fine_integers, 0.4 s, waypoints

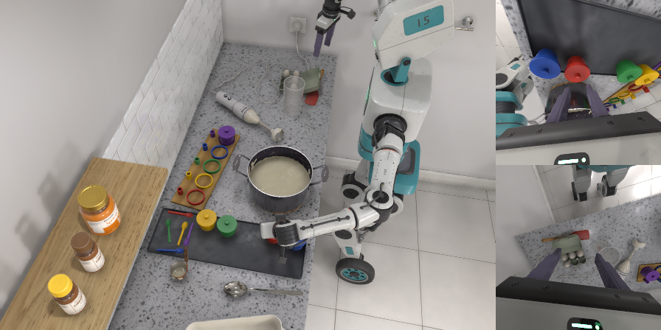R 372 -215 1194, 7 -2 -100, 32 95 0, 85. L 362 584 1024, 25 -58 -78, 92 40 0, 40. Base. Camera 211 1375 2320, 19 -60 -77, -96 -29 -1
37243,-21498,119412,4906,30277,-115,8493,36219,58369,102443,13922,21127,-4869,3952,0,0,0

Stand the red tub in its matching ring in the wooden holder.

37238,-21497,119410,4904,30277,-123,8493,36415,58007,101018,13941,21130,-4869,3952,-2,5,3
